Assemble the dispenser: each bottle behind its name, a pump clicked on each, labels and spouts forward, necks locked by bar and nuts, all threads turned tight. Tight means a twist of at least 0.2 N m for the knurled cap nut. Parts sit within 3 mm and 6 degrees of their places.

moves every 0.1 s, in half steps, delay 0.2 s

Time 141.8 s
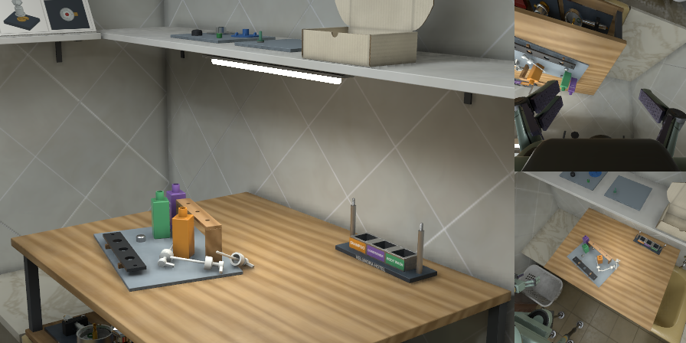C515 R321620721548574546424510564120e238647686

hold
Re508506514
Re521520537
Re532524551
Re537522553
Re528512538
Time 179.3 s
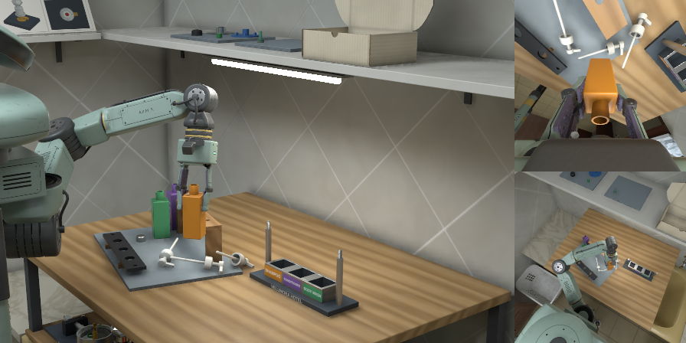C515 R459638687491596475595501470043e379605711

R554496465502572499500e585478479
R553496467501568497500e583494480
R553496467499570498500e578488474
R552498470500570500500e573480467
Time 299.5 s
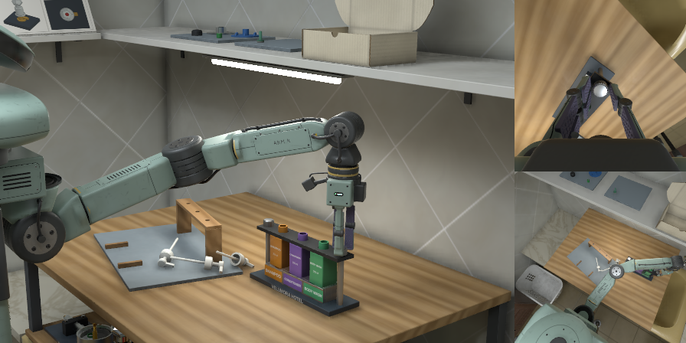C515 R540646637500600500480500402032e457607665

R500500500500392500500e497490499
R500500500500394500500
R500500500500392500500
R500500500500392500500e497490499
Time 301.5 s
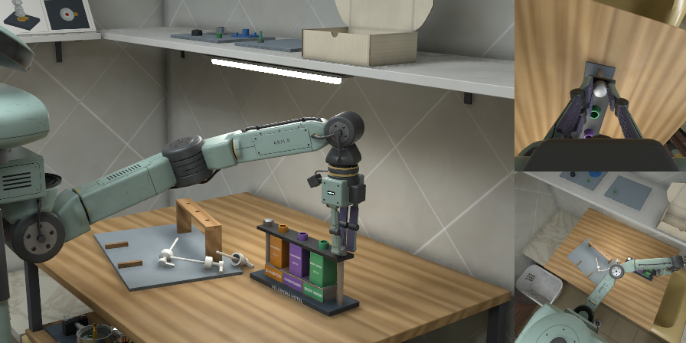C515 R540646637500600500428500431024e457608665

R499502503500608500500
R501502502500608500500e501504502
R501502502500608500500
R501502502500608500500
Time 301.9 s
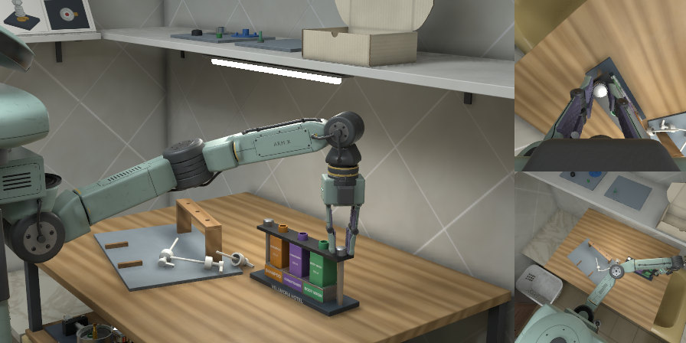C515 R540646637500600500400500505024e457609665

R501502502500608500500e500504500
R501502502500606500500
R501502502500608500500
R501502502500610500500e501502502
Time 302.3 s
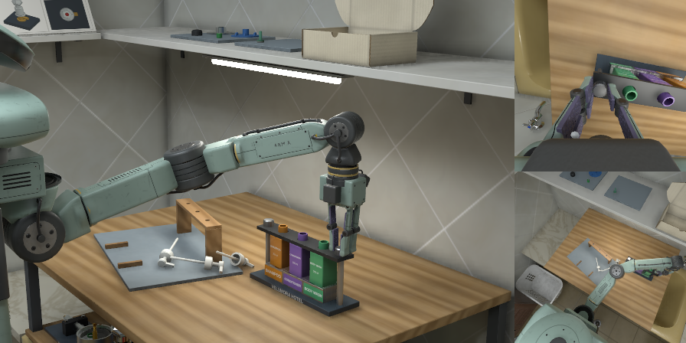C515 R540646637500600500433500574024e458610665

R500502500500602500500
R500502500500564500500
R500502500500522500500
hold
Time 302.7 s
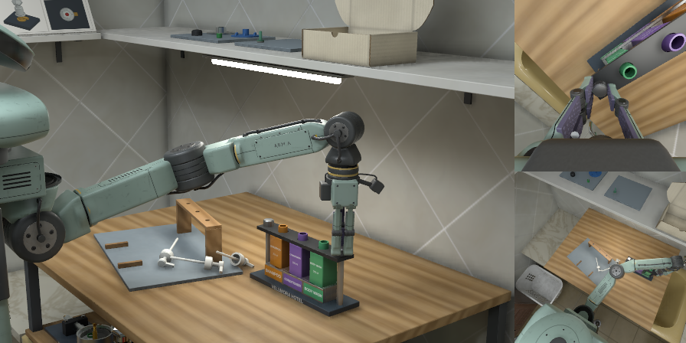C515 R540646637500600500505500600024e458611665

hold
R500502500500454500510
R500502500500408500508e498496501
R500502500500388500500
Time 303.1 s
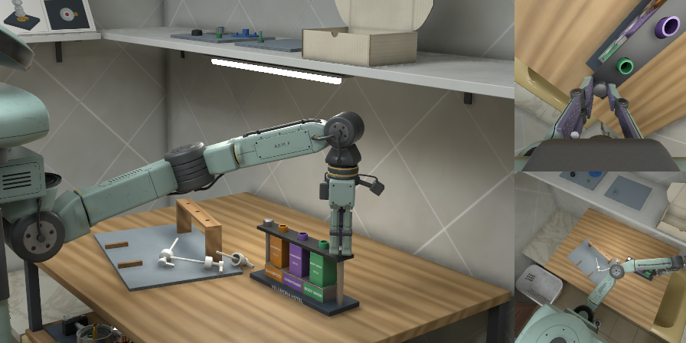C515 R540646637500600500515500599024e458611665

R500500500500386500500e497492499
R500500500500386500500
R500498500500386500500
R500498500500386500500e498492501
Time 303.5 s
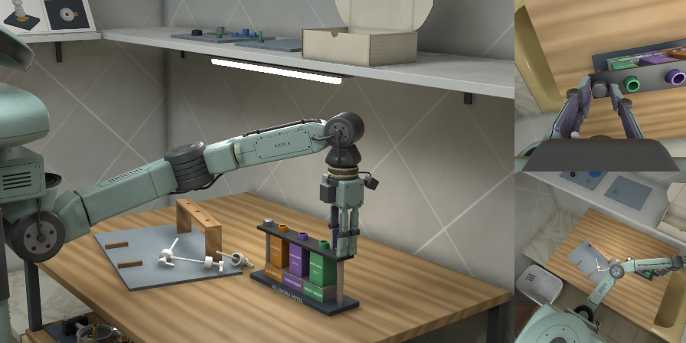C515 R540646637500600500445500584032e458610666

R500500500500388500500
R500500500500386500500
R500502500500386500500e501492497
R500500500500386500500
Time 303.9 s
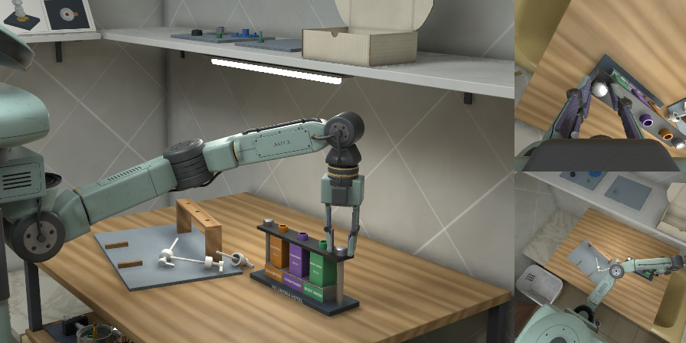C515 R540646637500600500401500515032e457609666

R500498500500386500500
R500500500500386500500e501492497
R500502500500388500500
R500500500500388500500
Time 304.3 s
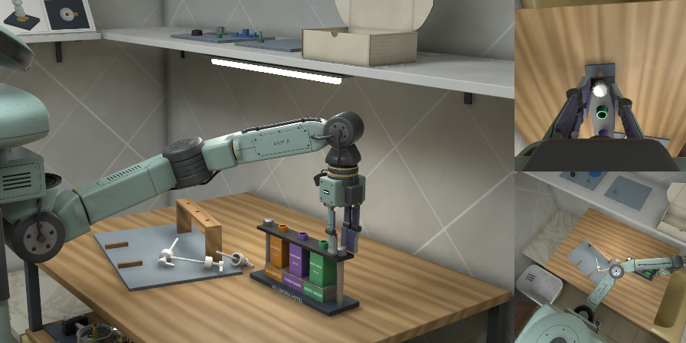C515 R540646637500600500422500437032e457608666

R500500500500386500500e499492498
R500500500500388500500
R500498500500386500500e497490499
R500500500500386500500
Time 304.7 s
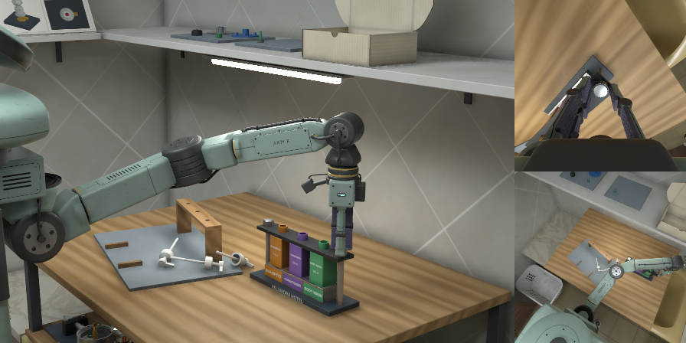C515 R540646637500600500494500400032e457607665

R500500500500388500500e499492498
R500500500500388500500
R500500500500386500500e497488497
R500500500500386500500
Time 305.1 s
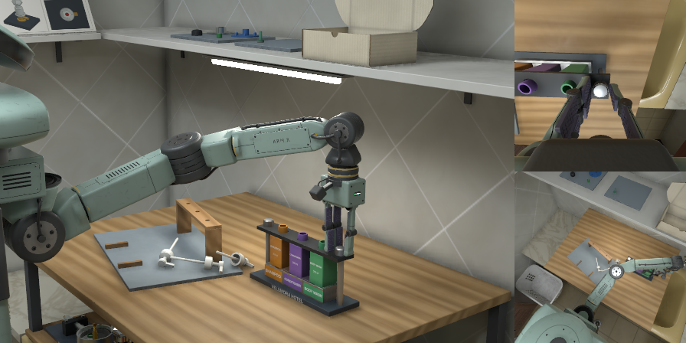C515 R540646637500600500570500428032e456605665

R500498500500400500482
R500500500500480500500e500498500
R500502500500560500500
R500500500500600500500e501506502
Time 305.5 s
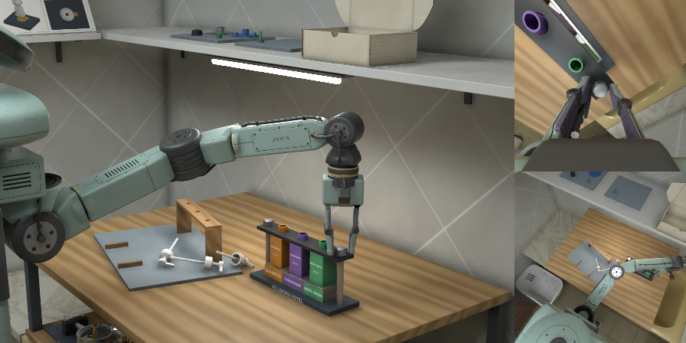C515 R540646637500600500600500500031e456604665

R498500501498610501500
R498500501500612500500e503510503
R498500501500610500500
R498500501500610500500e503504501
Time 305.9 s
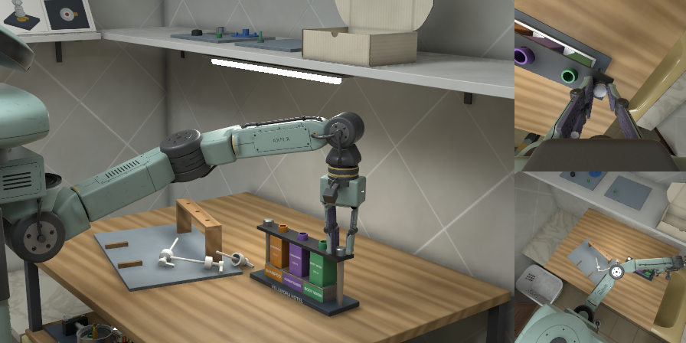C515 R540646637500600500584500445024e456605665

R498500501500608500500
R498500501500610500500
R498500501500608500500e503506501
R498502501500608500500
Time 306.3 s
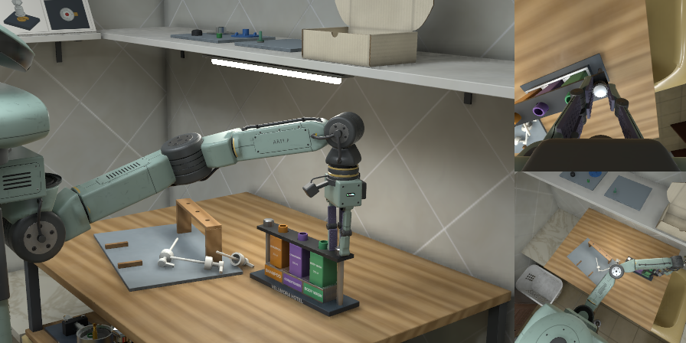C515 R540646637500600500518500402024e456606665

R498502501500608500500e503504501
R498502501500608500500
R498502501500612500500e503504501
R499502503500610500500
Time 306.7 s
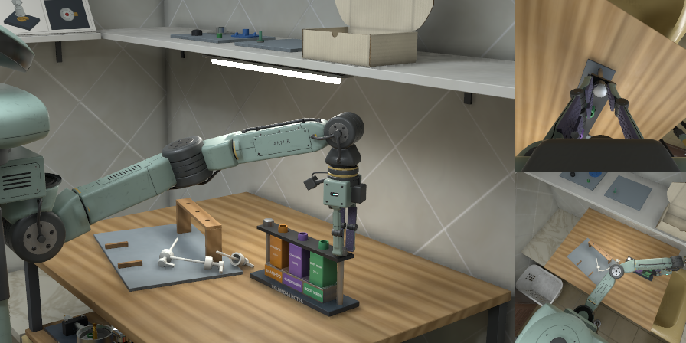C515 R540646637500600500443500418024e457608666

R501502502500610500500
R500502500500608500500e502502499
R500502500500606500500
R500502500500610500500
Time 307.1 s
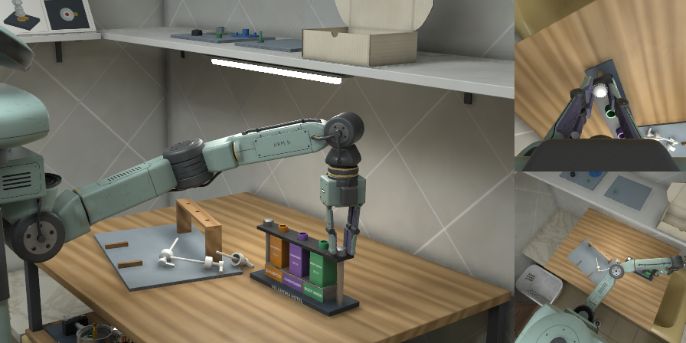C515 R540646637500600500401500486024e457609666

R501502502500606500500e502504499
R500502500500582500500
R500502500500556500500
R499502498500536500500
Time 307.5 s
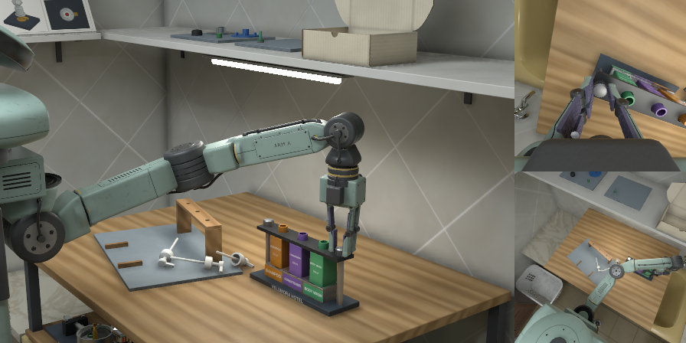C515 R540646637500600500419500559024e458610665

R500500500500522500500
R500500500500512500500
hold
hold
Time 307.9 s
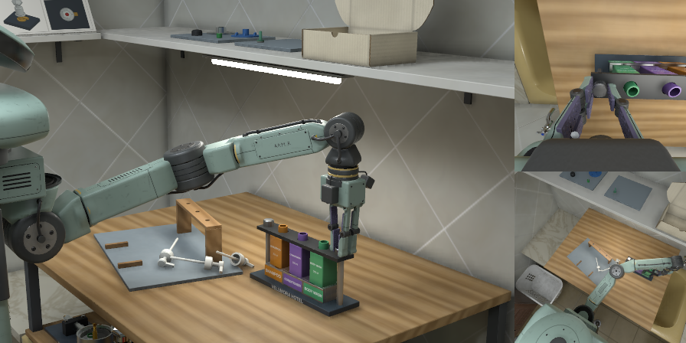C515 R540646637500600500439500579024e458610665

R500500500500502500510
R500500500500502500508
hold
hold
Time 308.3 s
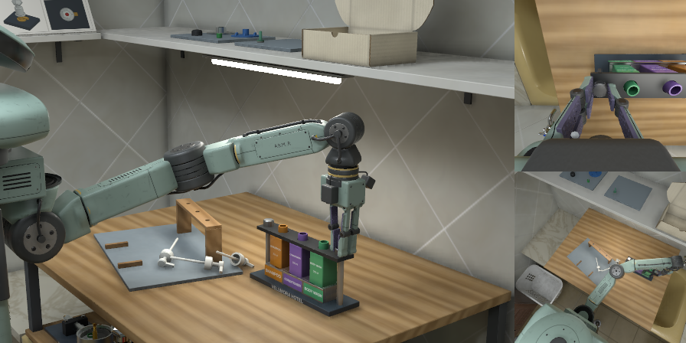C515 R540646637500600500440500580024e458610665

hold
R500490500
R496478502500496500515
R481472511499480498500
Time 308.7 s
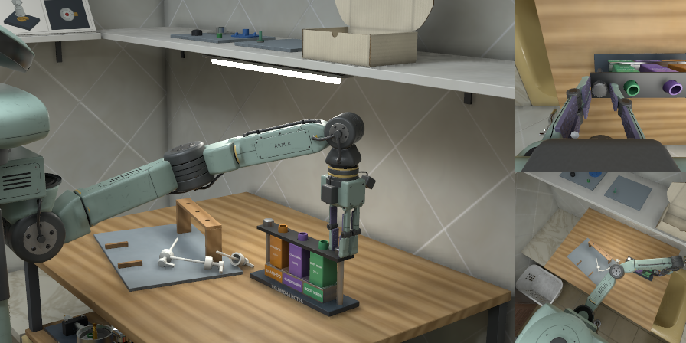C515 R540646637500600500441500581032e458610665

R464476523501460497500e470482544
R447484533501444497500e456484564
R439490534501436497500e449488567
R436494538501430497500e445490567
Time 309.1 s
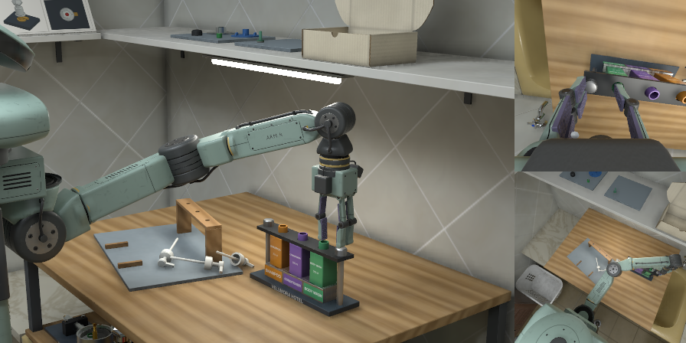C515 R534641640501600501426500567047e455608670

R434492539501428497500e444488560
R436494538501430497500e443488554
R436494538501430497500e443486548
R435494540501428497500e439484545
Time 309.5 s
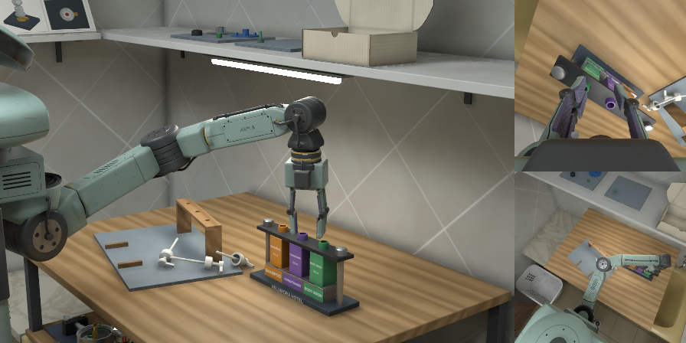C515 R521639648504600503403503523047e443605684

R434494539501430497500e439482539
R434494539501430497500e439480534
R436494538502430499500e437480531
R436494538501430497500e437480526
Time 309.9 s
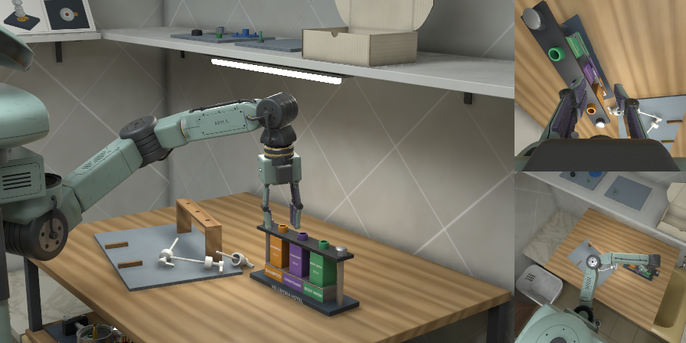C515 R507638657505600506404506472047e430602694

R436498538501430497500e433482526
R434504539500430496500e429482523
R438508537500432496500e428484521
R438514537501430493500e425488519
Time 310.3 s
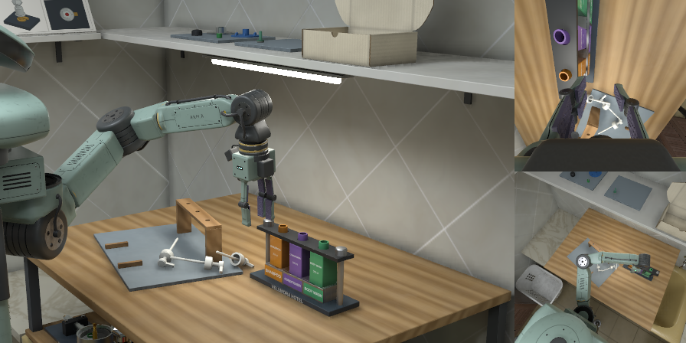C515 R493638665504600509431509428047e415598700

R436518538500430491500e422490518
R436524538500432491500e422500518
R438528537499432492500e429524523
R438530537498432490500e430530521
